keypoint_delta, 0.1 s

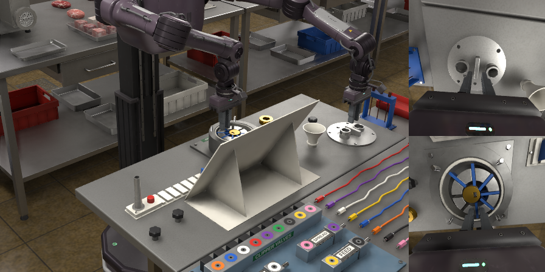R 83 932 1759, 0 100 0, -74 0 -67, 14. L 554 943 1846, 0 100 0, -73 0 -69, 21. Base. Camera 1013, 1 49 87, 100 -1 0

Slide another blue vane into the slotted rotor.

R498476494505499504494499495 L500500500 B500500500
